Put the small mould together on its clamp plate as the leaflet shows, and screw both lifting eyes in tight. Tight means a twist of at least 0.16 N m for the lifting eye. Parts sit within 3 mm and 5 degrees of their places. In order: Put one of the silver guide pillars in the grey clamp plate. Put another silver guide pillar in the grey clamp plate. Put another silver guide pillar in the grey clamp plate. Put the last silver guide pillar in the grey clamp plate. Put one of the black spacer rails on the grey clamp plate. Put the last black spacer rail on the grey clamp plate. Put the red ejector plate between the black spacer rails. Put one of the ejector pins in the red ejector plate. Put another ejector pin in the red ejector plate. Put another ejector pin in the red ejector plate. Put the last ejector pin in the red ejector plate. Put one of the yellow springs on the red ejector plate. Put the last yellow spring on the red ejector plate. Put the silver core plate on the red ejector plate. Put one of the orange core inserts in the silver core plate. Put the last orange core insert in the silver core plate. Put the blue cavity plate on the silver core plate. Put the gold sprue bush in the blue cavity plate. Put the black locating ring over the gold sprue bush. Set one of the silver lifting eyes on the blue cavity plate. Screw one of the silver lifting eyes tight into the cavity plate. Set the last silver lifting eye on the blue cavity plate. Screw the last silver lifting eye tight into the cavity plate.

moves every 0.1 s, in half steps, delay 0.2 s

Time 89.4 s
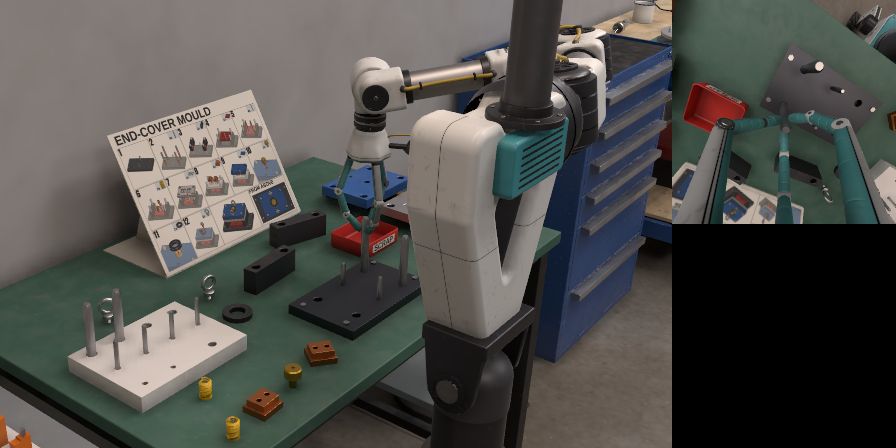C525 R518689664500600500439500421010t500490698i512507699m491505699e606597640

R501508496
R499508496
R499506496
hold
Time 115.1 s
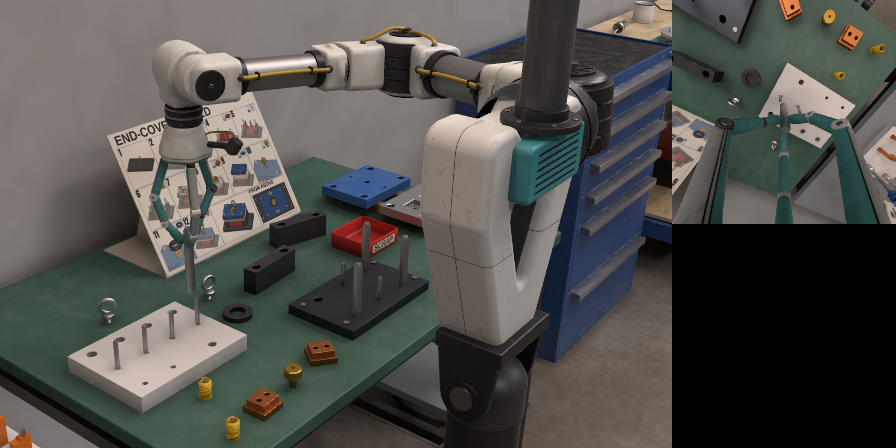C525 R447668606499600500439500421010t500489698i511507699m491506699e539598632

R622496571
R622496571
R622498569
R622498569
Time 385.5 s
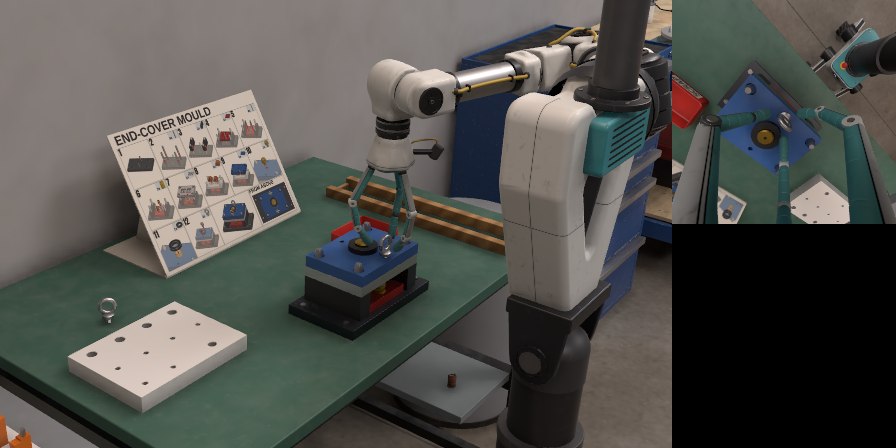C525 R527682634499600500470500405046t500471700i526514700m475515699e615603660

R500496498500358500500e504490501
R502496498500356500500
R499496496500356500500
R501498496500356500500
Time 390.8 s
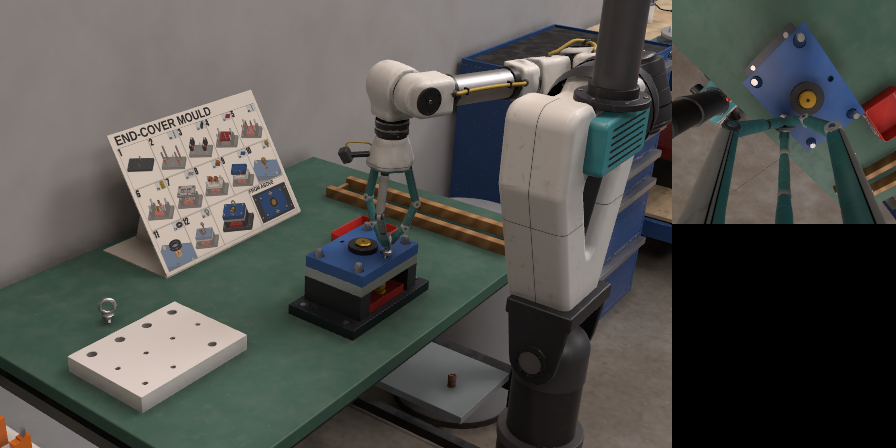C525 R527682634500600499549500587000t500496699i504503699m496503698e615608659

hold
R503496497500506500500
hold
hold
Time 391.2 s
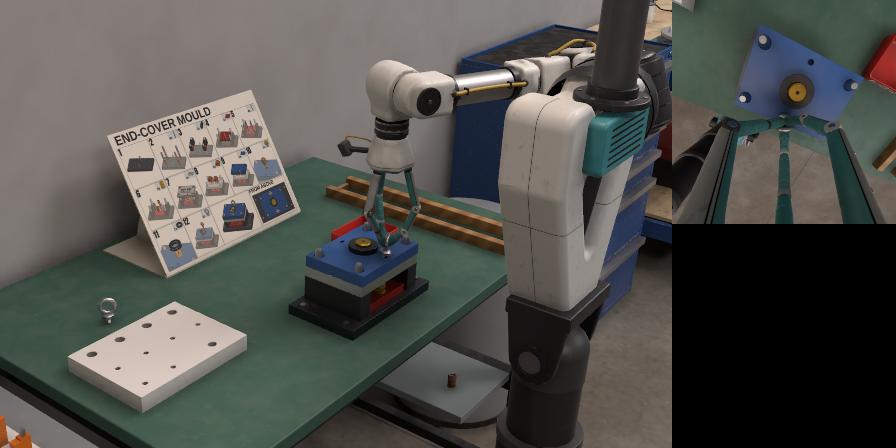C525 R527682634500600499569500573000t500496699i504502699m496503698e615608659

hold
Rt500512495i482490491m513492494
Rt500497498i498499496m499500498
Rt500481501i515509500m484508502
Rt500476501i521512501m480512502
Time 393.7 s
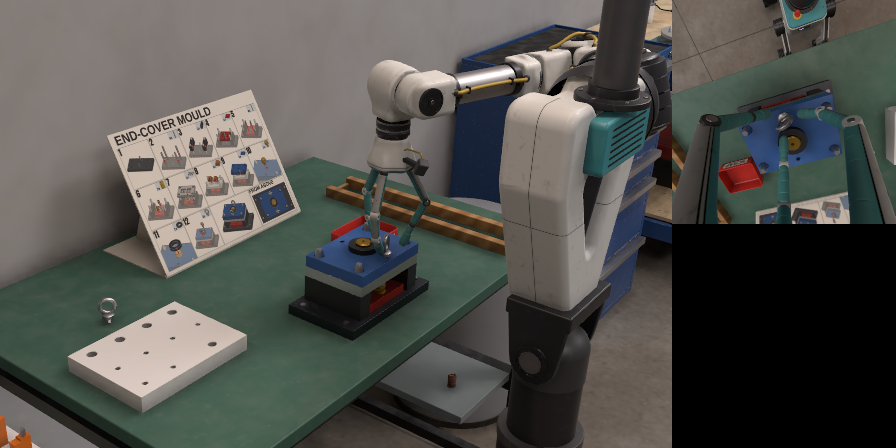C525 R527682634500600500405500470046t500471699i526515700m475515699e615604660

R500496498500352500500
R502496498502352500500
R502498498502352502500e508488500
R499498496500350500500
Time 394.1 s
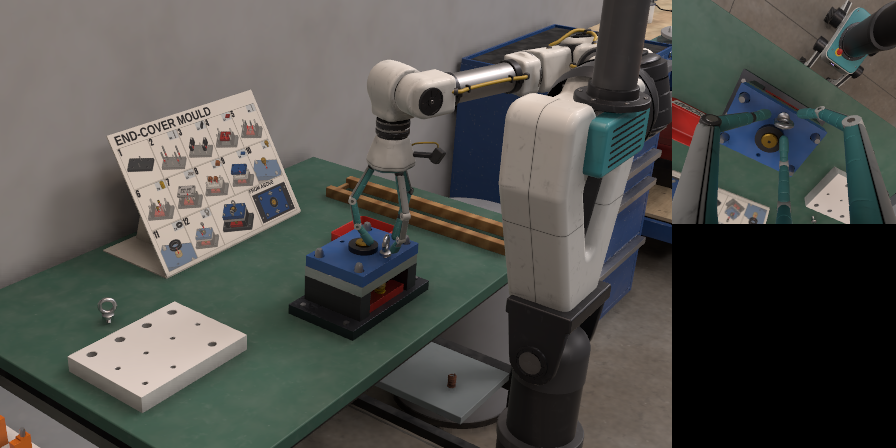C525 R527682634500600500460499409046t500471699i526515700m475515699e615603660

R499498496500350500500
R499498496500352500500
R500498498500352500500
R502498498500352500500
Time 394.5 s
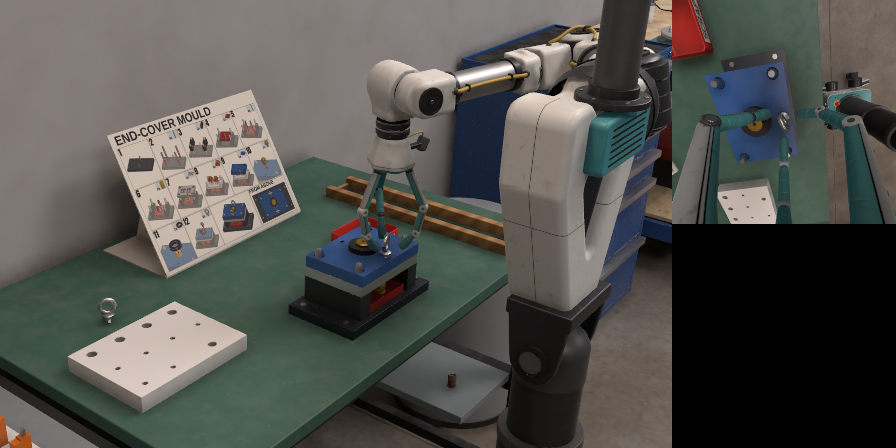C525 R527682634500600499542500409046t500471699i526515700m475515699e615602660

R502498498500352500500e504488501
R499498496500352500500
R499496496500376500500
R501496496500422500500
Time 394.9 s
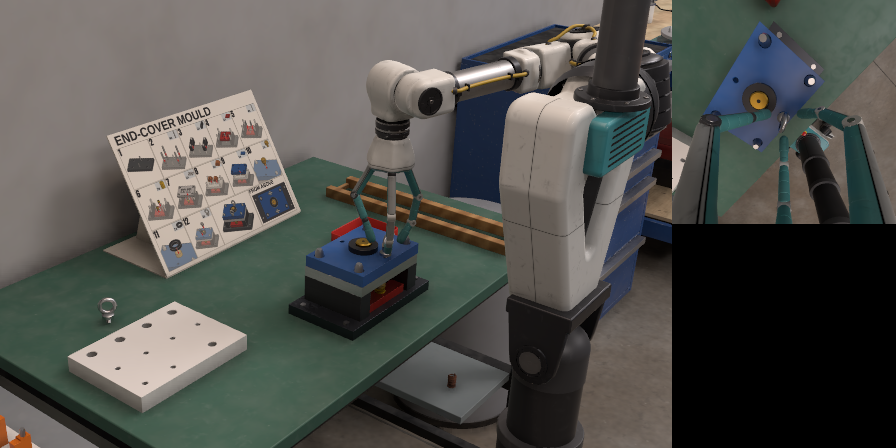C525 R527682634500600499596500472046t500471699i526515700m475515699e614600660

R502498498500464500500
R502498498
hold
hold
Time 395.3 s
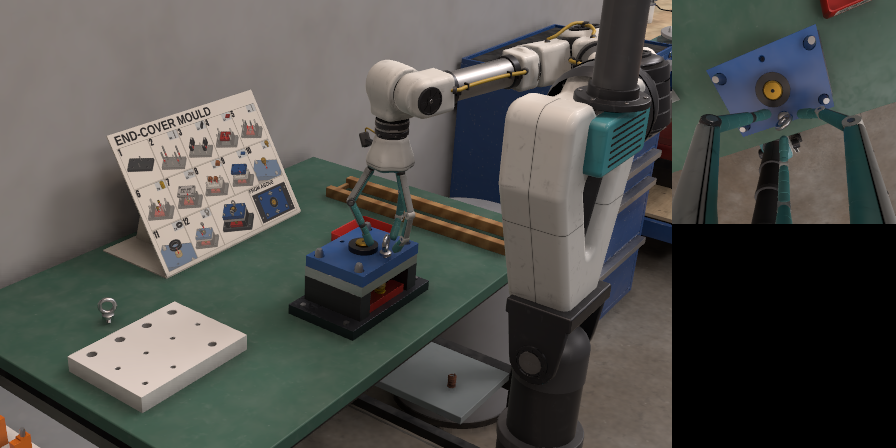C525 R527682634500600499600500506046t500471699i526515700m475515699e614600660

R499498496500512500500
R499498496500526500500
R499498496500536500500
R502498498500540500500
R502496498500540500500
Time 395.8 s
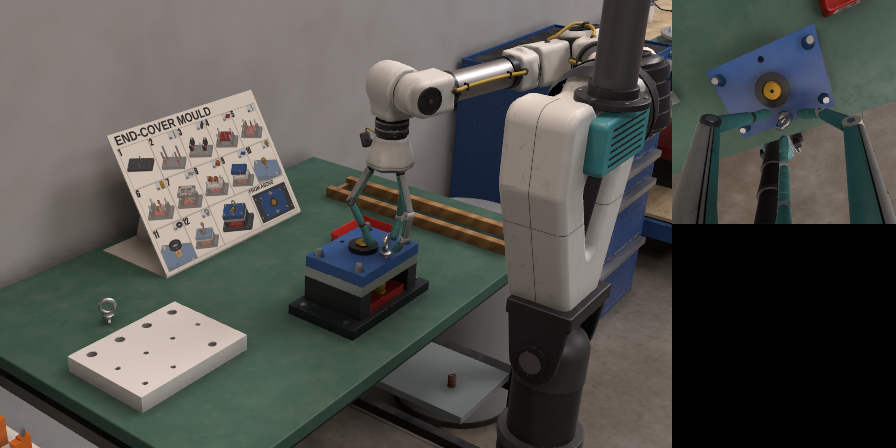C525 R527682634500600499600499498046t500471699i526515700m475515699e614600660

R502496498502538500500
R499498496502528500500
R499498496
hold
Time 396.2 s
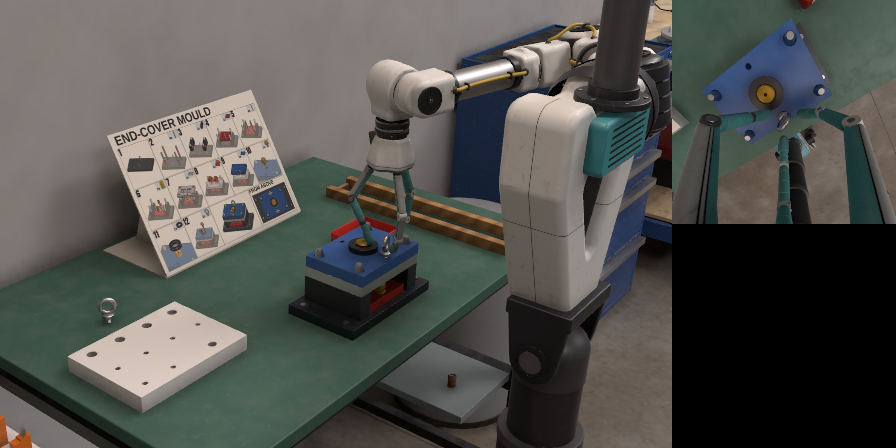C525 R527682634500600499597499475046t500471699i526515700m475515699e614601660

hold
hold
Rt500502500i497498500m502499500
Rt500508500i492495500m507496500
Rt500511500i489494500m510494500
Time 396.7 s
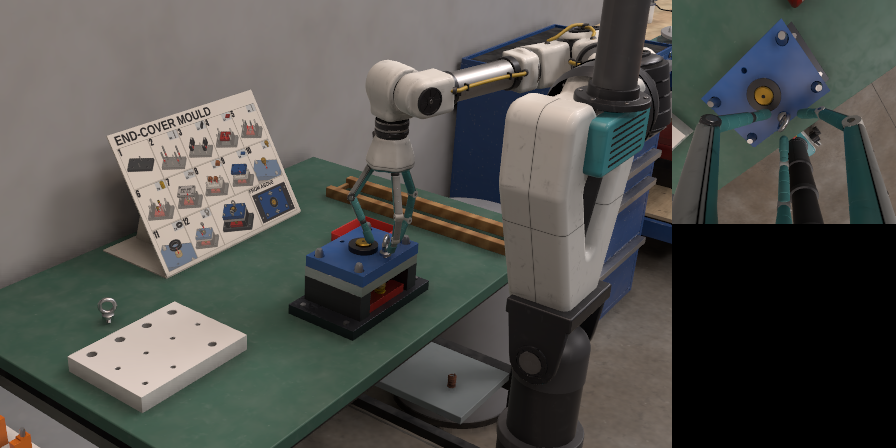C525 R527682634501600500596499471046t500471699i525515700m475515699e614601660

Rt500511500i489494500m510494500
Rt500502500i496498499m503498499
Rt500506498i490494496m509495497
Rt500511496i484490493m515491494
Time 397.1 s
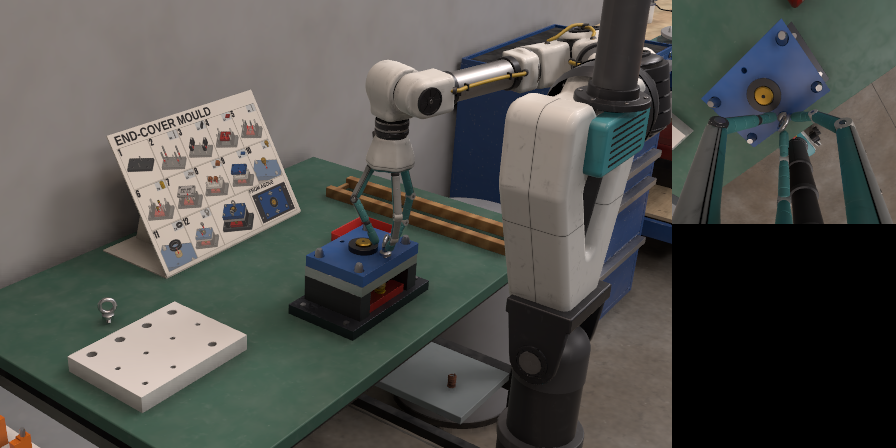C525 R527682634501600500596499471021t500484699i514509700m485509700e614601660

Rt500514495i482488492m519489493
R498496498500500502500t500511497i486490494m515490494
Rt500509498i487491495m513491495
R497496497500508502500
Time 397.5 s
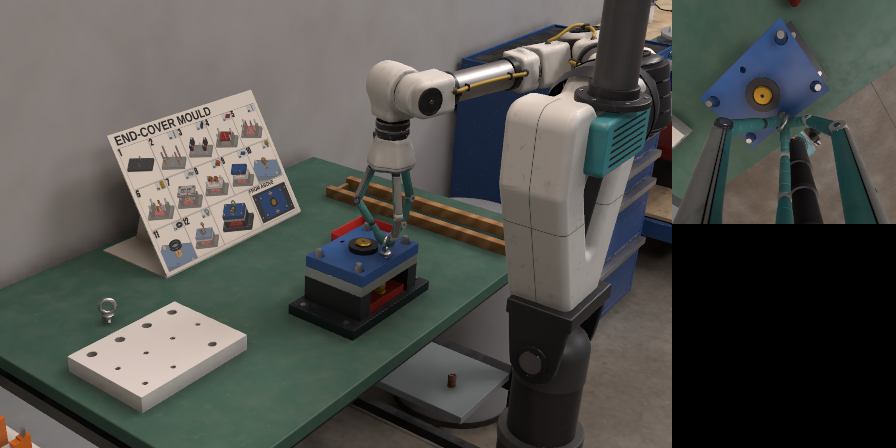C525 R528682634501600500596499471000t500493696i504504696m495504696e614601660

R497496497500544500500t500509497i486490494m514491494
R497496497500586500500t500510497m514490494e504500499
R498496498500620500500
R498496498500634500500i485491494
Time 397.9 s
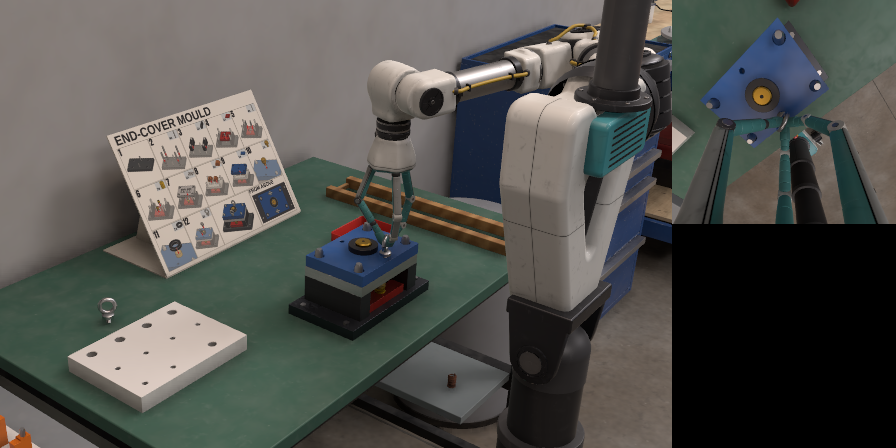C525 R528682634500600499591500460000t500494696i504503697m496505697e614601660

R498496498502638500500t500511496i484490493m514489493
R500498498502640500500e510502500
R500498500502640500500m515489493
R500496500500642502500
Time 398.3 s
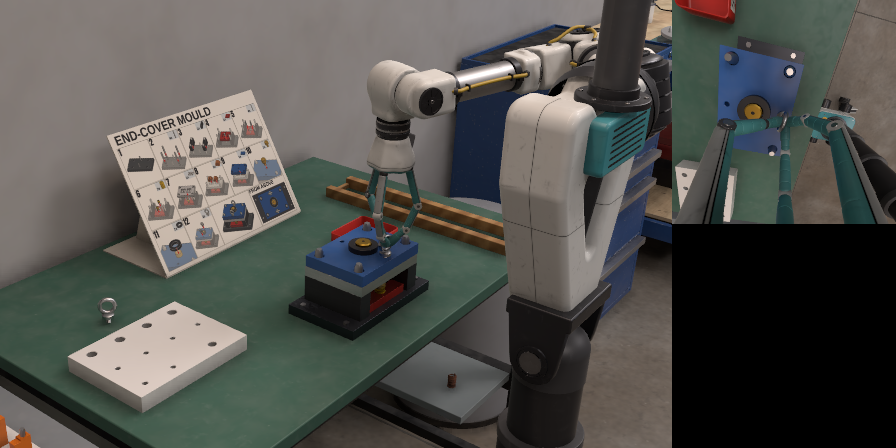C525 R527682634500600499540499408000t500494697i504503697m496505697e614602660

R500496500500642500500
R502498500500642500500
R502498500502640500500e504504499
R502498500502640500500
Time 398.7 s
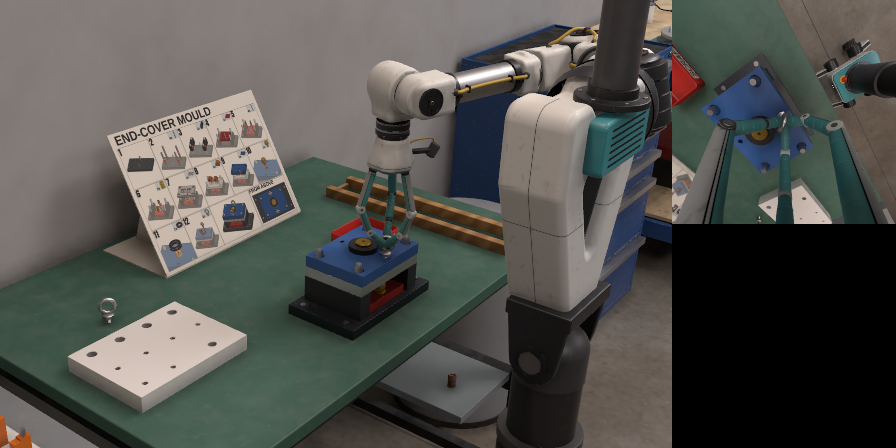C525 R527682634499600499462499407000t500494697i504503697m496505697e615603660

R503496497500640500500
R503498497500640500500
R503498497500640500500
R503498497500640498500e504504499
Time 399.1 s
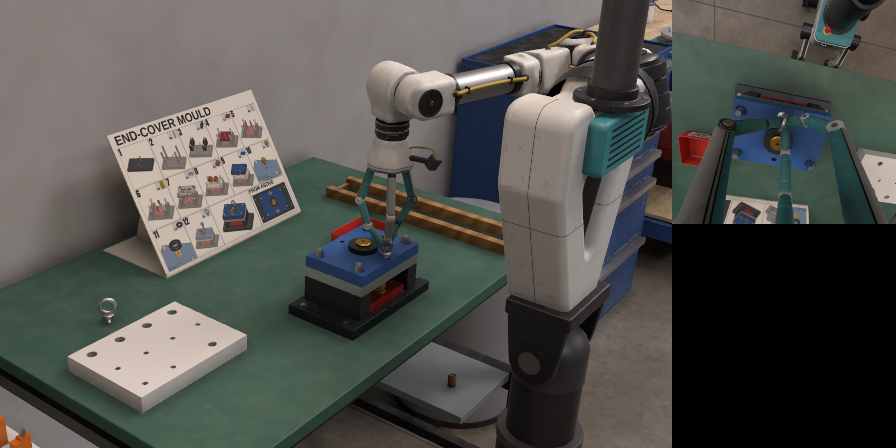C525 R527682634499600500408499462000t500494697i504503697m496505697e615604660

R503496495500642500500
R505498495500642500500
R505498495500640500500
R503498495500640500500e504504499
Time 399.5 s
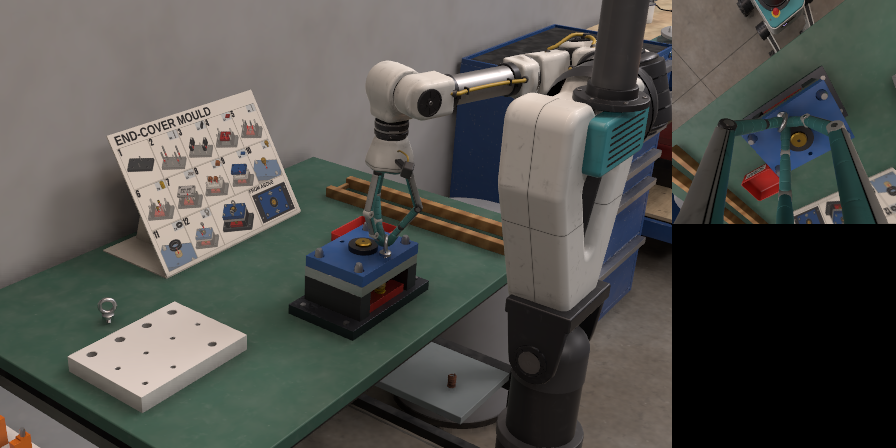C525 R527682634500600500408500539000t500494697i504503697m496505697e615606660

R503496493500640500500
R503496493500640500500
R503496493500640500500
R501498494500640500500
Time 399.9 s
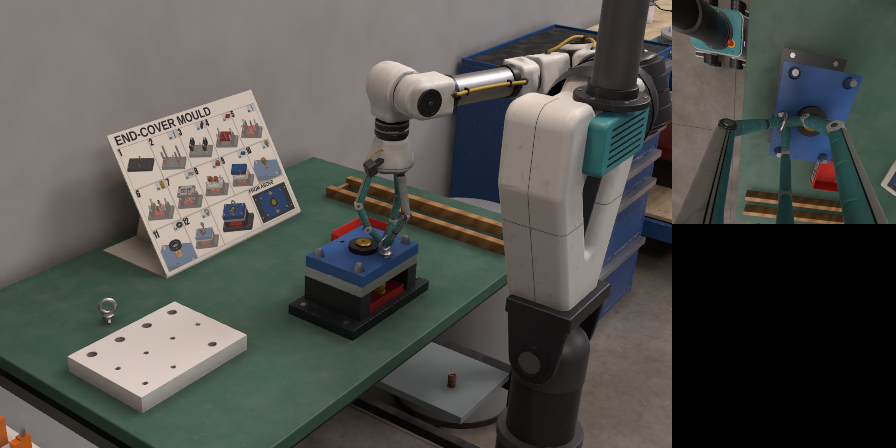C525 R527682635500600501464500593000t500495697i504503697m496505697e615607660

R501498494500640500500e506504499
R501498494500634500500
R501496494500598500500
R499496494
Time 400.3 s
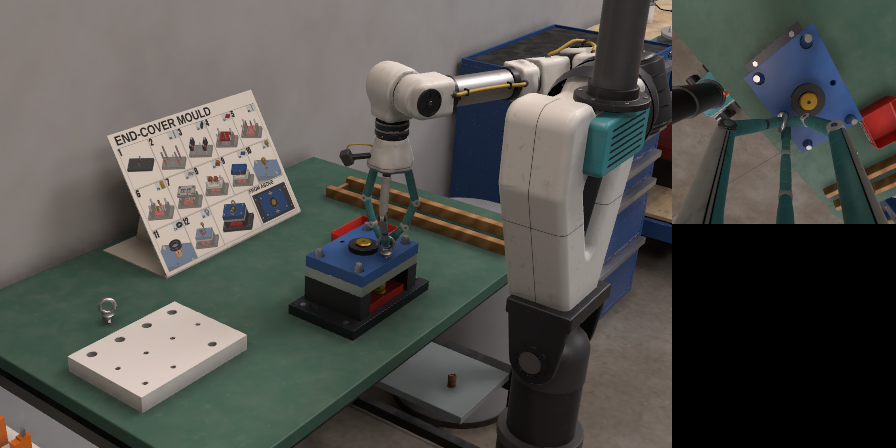C525 R527682635501600500541500591000t500495697i504502697m497506697e615608659

Rt500511496
hold
hold
hold
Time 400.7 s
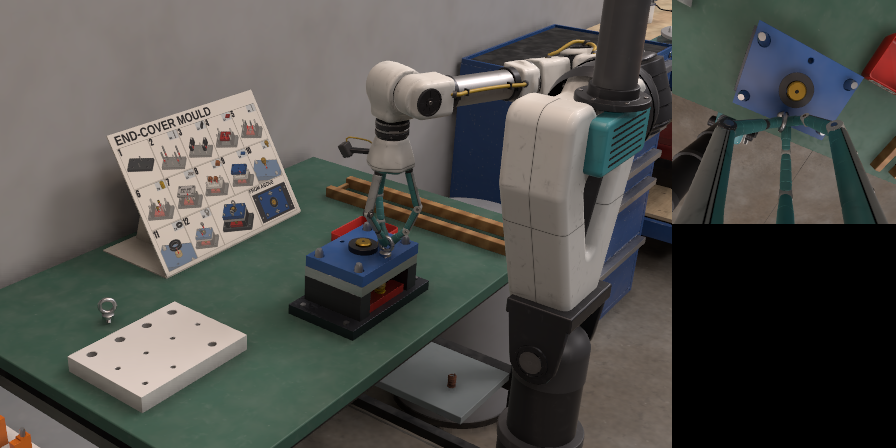C525 R528682634501600500568500573000t500495697i504502697m497506697e615608659

Rt500508497i487492494m511490494
Rt500495500i500500499m498497499
Rt500481503i515509502m483506502
Rt500477502i521512502m478508502
Rt500483502i519511502m477508503
Ri509505500m486505501
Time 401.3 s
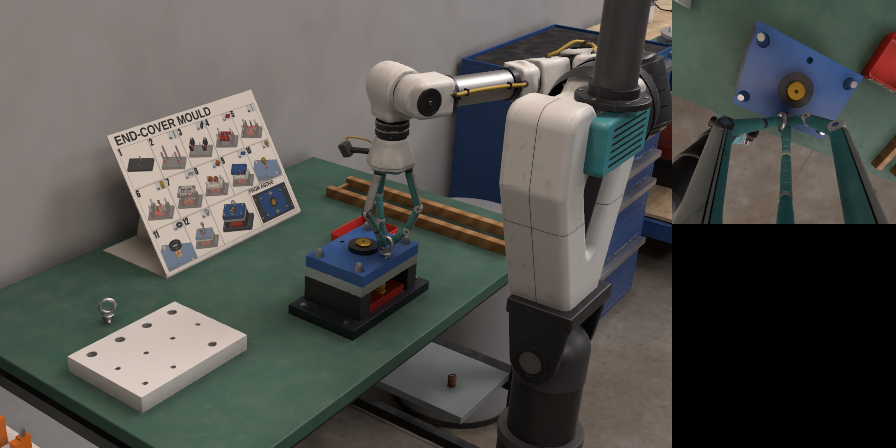C525 R527682634501600500568500573019t500481699i512507698m489510698e614608659

Rt500499500i502501500m497502500
Rm502500500
R502498498500476500500m503499500
R501498496500430500500
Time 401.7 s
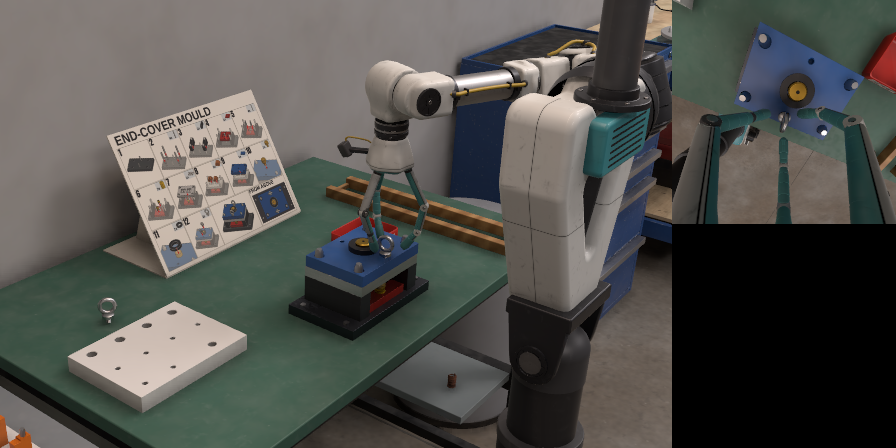C525 R527682634501600500568500573048t500471699i526515699m472516700e615608659

R501498496500388500500
R499498496500364500500
R500498498500356500500e507484503
R500498498500352500500
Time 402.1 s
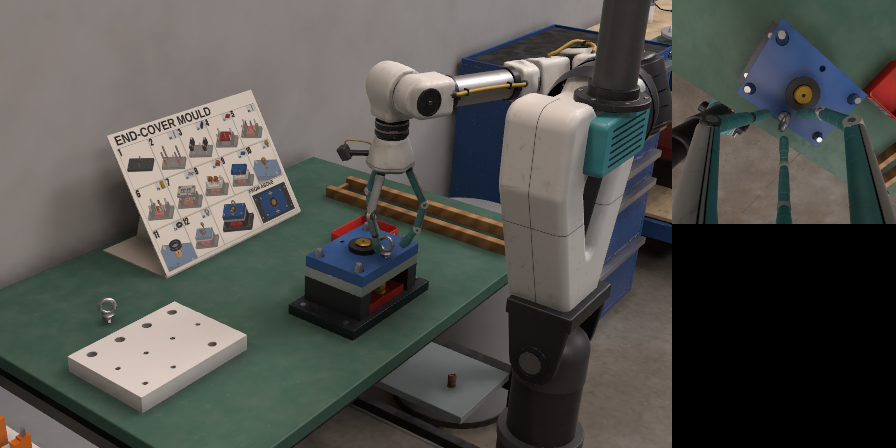C525 R527682634501600500543500590046t500471699i525515699m474515700e615608659

R502498498500352500500
R501498496500352500500
R501498496500352500500
R500496498500352500500
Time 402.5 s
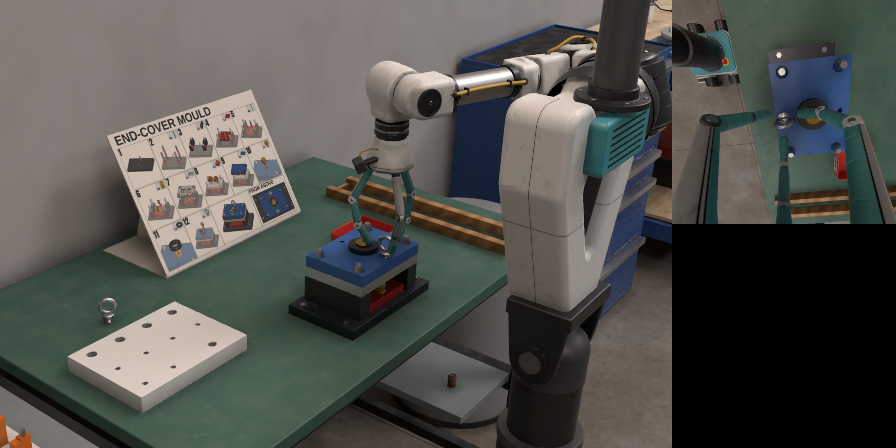C525 R527682634500600500452500588046t500471699i525515699m474515700e615606660

R500496498500352500500e506488501
R500498498500352500500
R501498496500352500500
R501498496500352500500
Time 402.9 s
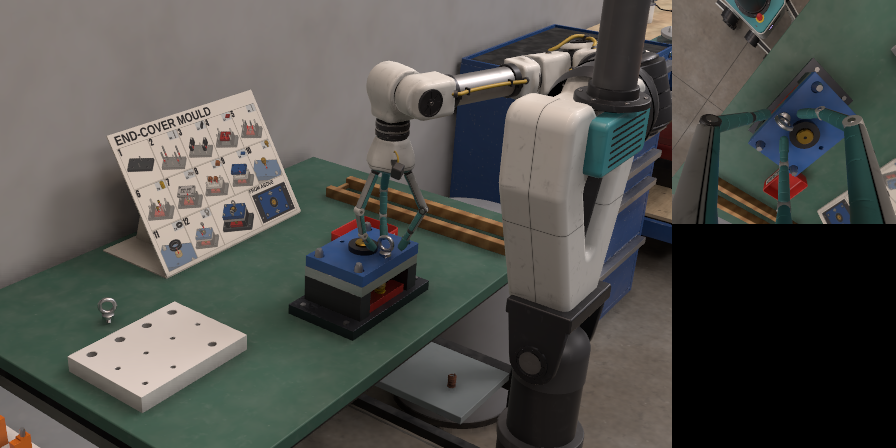C525 R527682634500600500403500523046t500471699i525515699m474515700e615605660

R501498496500350500500e504488501
R500498498500350500500
R500498498502352500500
R502498498502352500500
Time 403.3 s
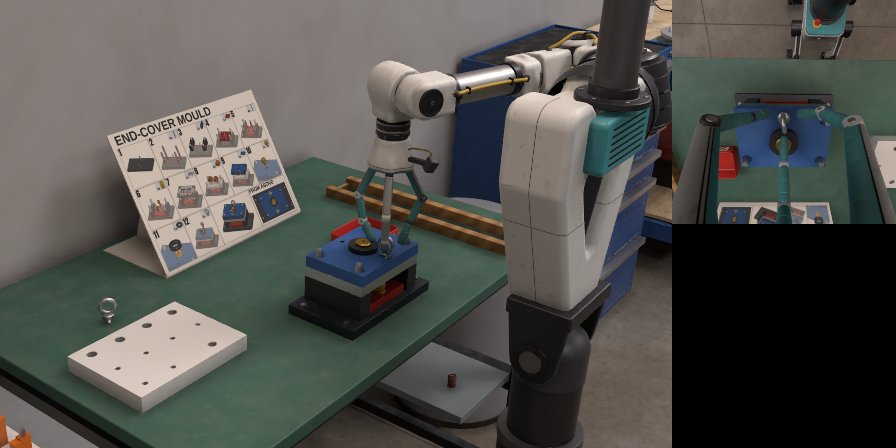C525 R527682634500600500419500442046t500471699i525515699m474515700e615603660

R501496496500352500500
R501496496500352500500e506488501
R499496496500352500500
R500498498500352500500
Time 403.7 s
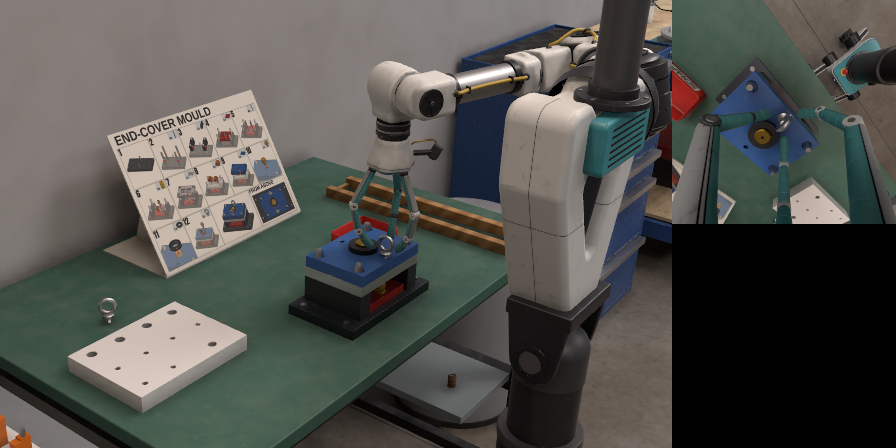C525 R527682634500600500490500401046t500471699i525515699m474515700e615603660

R499498496500352500500
R500498498500352500500
R500498498500352500500e504492501
R500498498500352500500
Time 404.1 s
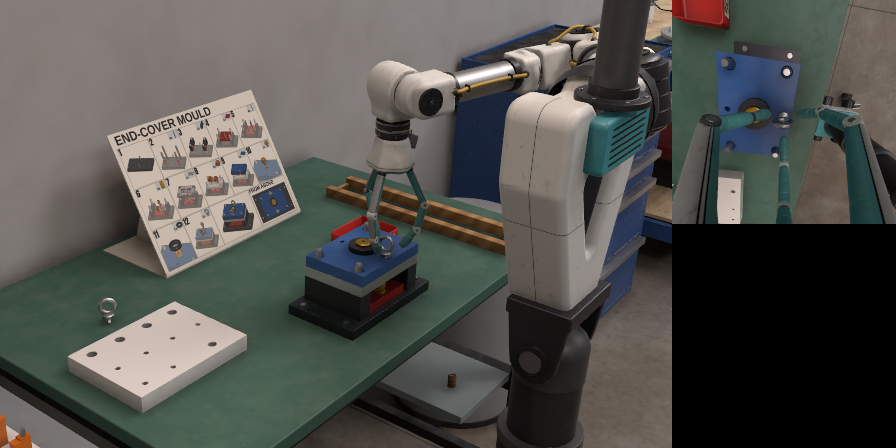C525 R527682634500600499568499427046t500471699i525515699m474515700e614601660

R501498496500376500500
R501498496500422500500
hold
R500496498500488502500
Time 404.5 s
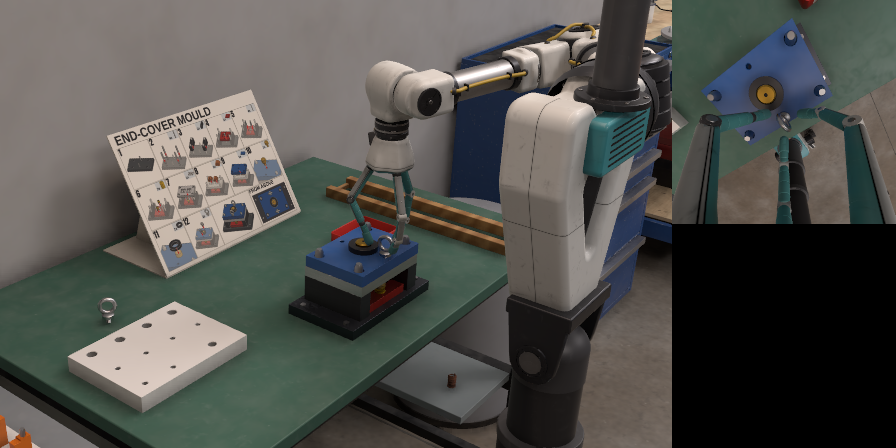C525 R527682634501600499600499496046t500471699i525515699m474515700e614600660

hold
hold
R501498496
Rt500502500i498499500m503498500
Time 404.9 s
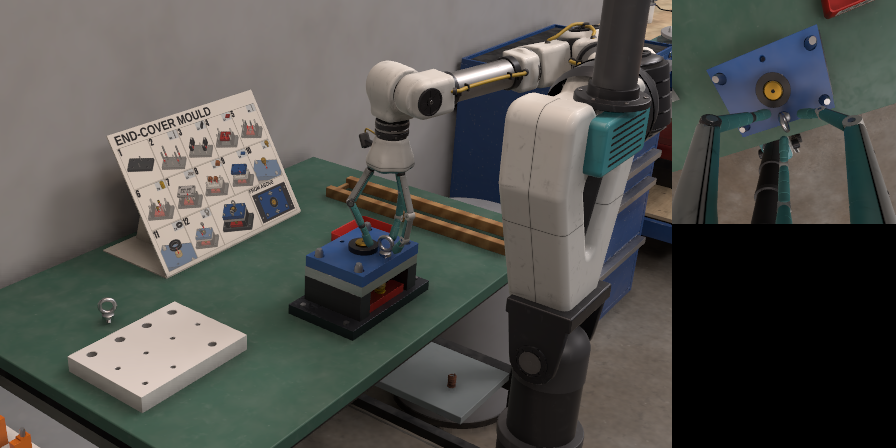C525 R527682634500600499600500505046t500471699i525515699m474515700e614600660

Rt500508500i493496500m508496500
Rt500511500i490494500m511494500
Rt500512500i490494500m511494500
Rt500502499i497498499m503498499
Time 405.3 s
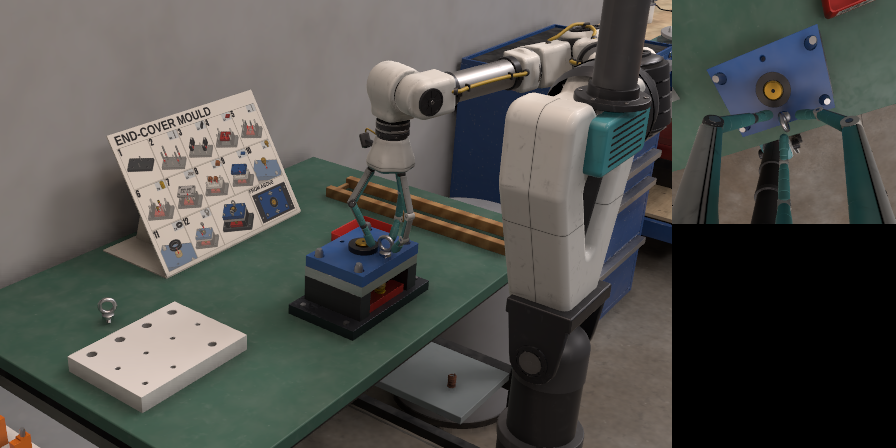C525 R527682634500600499600500505031t500479699i519511699m481511700e614600660

Rt500506498i492495497m509494496
Rt500509497i488493495m514492494
Rt500511497i487493495m515492494
R500498500500508500500t500511497i488493496m516493495
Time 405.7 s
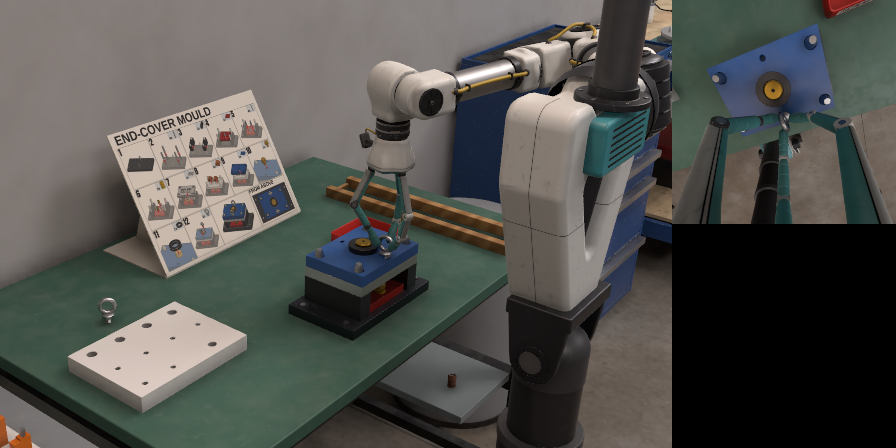C525 R527682634500600499600500505010t500487698i508504696m489504697e614600660

R502496500500544500500t500510497i488493496m514495496
R502496500500586500500m512496496e506498499
R502496500502618500500t500511497i487493495m514495495
R502496500502632498500
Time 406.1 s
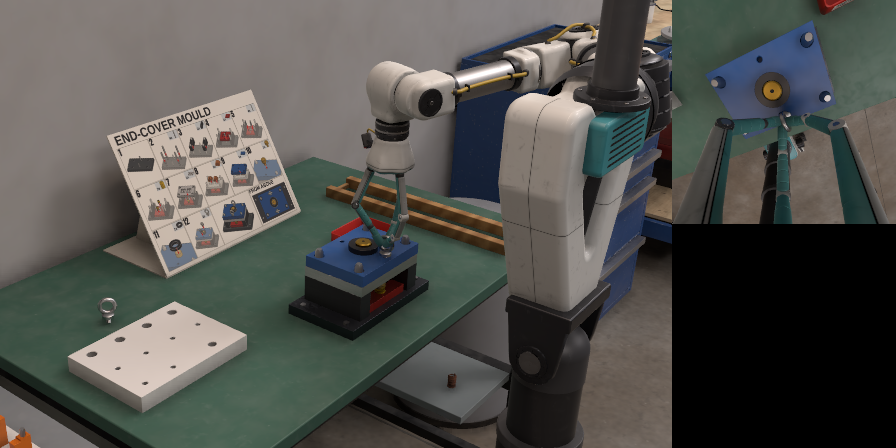C525 R527682634500600499599500486000t500492697i505502696m496500696e615601660

R504496499500638500500t500512496i486493494
R504496499500640500500t500512496i486492494m515494494
R506496499500640500500e508502498
R505496497500640498500t500512496i486492494
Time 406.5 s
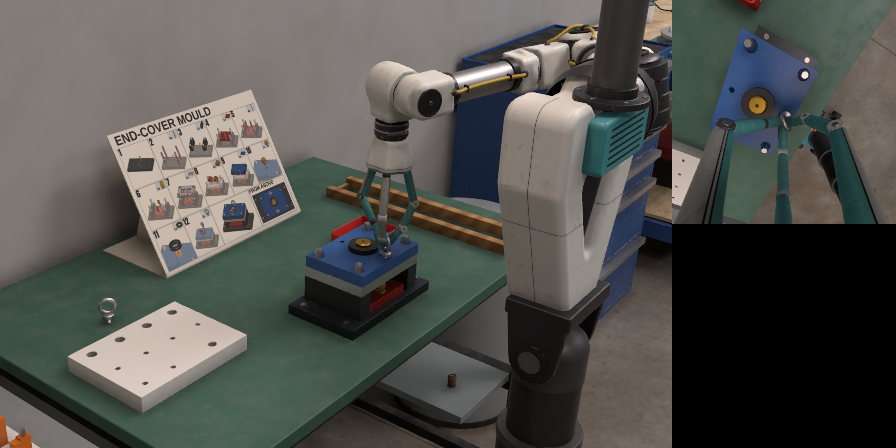C525 R527682634499600499569500428000t500492697i504502697m496500696e614601660

R505498497500638498500t500513496
R505498495500638498500i485492493
R505498495500638500500m516493493
R505498493500640500500t500513495i485491493e504502499
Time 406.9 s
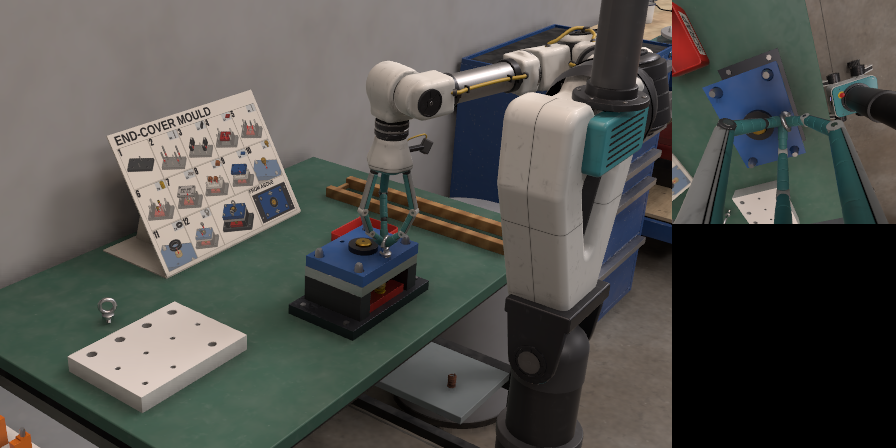C525 R527682635499600500488500401000t500493698i504502697m496500697e615603660

R505496493500640500500
R504496491500640500500
R502496491500638500500
R502496491500638500500
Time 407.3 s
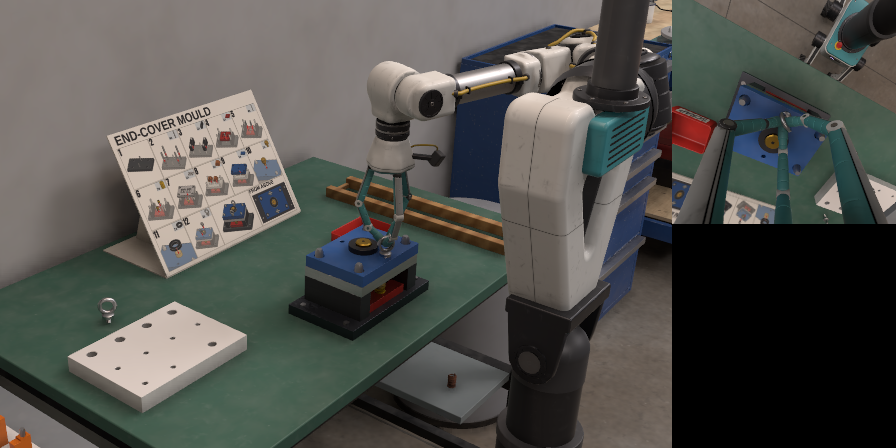C525 R527682635499600501421500439000t500493698i504503697m496500697e615603660

R500496492500638500500
R500496492500640500500e504504499
R498496492500640500500e502502500
R498496492500640502500
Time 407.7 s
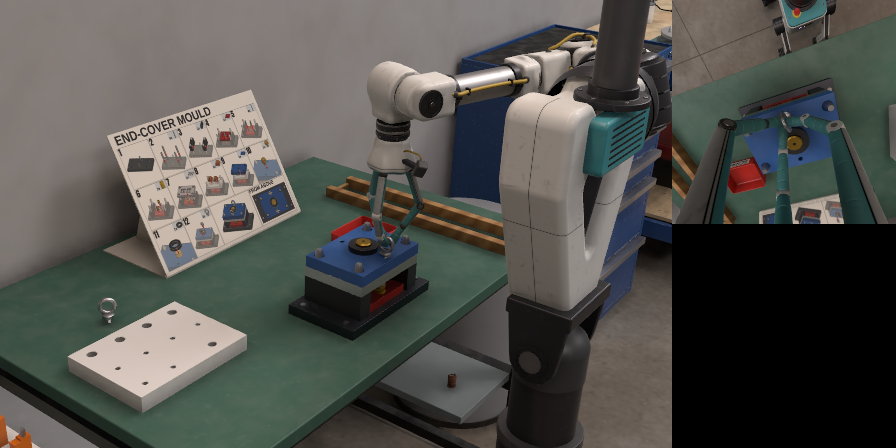C525 R528683635500600501401500513000t500493698i503503697m496501696e615605660

R496496493500638502500
R497496495500638502500
R497496495500640500500
R497496497500640500500e506504499
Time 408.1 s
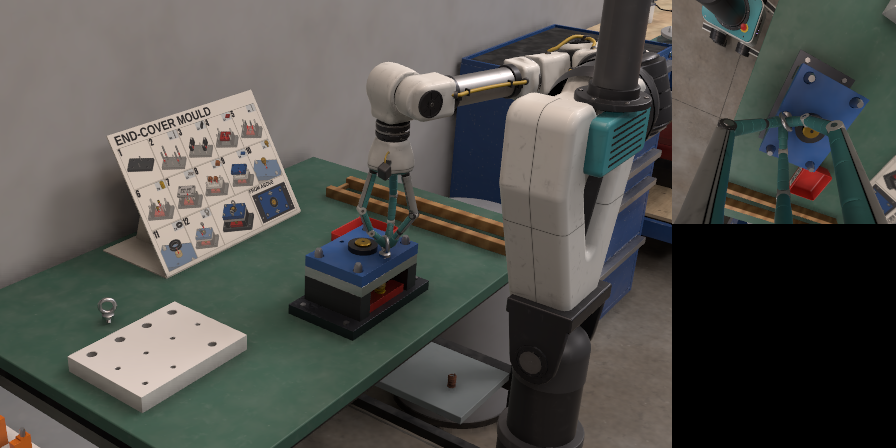C525 R528683634501600501439500579000t500494697i504502697m496501696e614607660

R497496497500640502500
R498496498500640502500
R498496498500640502500
R498496500500632500500
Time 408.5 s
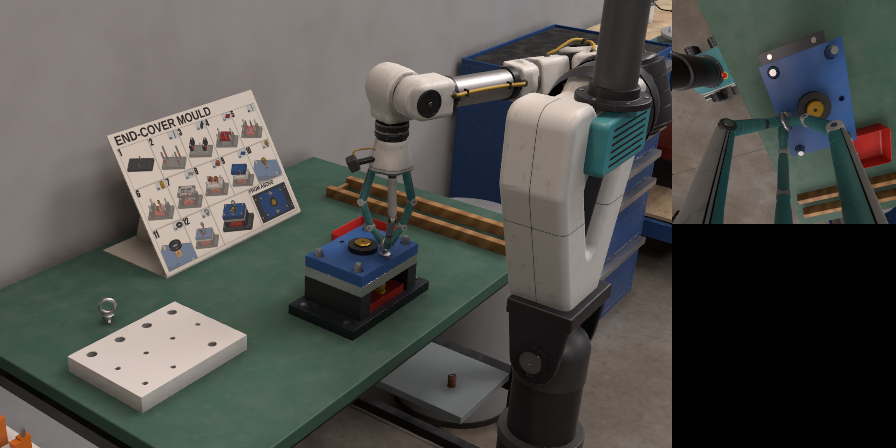C525 R528683634501600500513500599000t500493698i504502697m496501696e614608659

R498496500502596500500e508498500
hold
hold
hold
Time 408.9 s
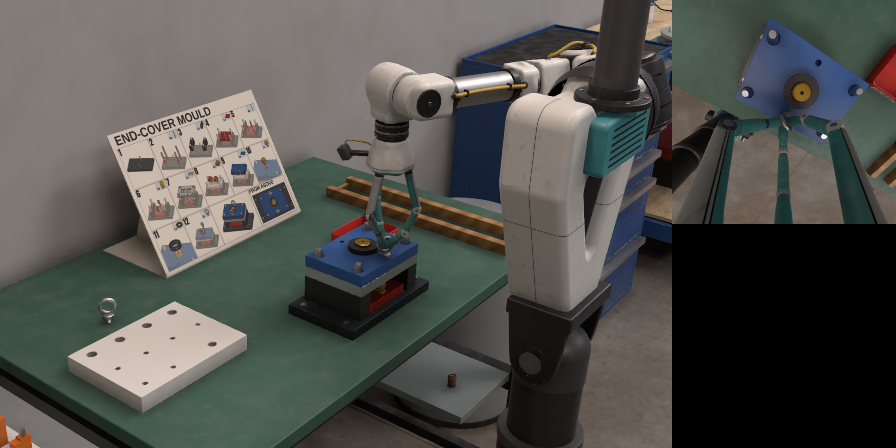C525 R527683633501600499564500576000t500493698i504502697m496501696e615609659

hold
hold
R502498498500500500500
hold
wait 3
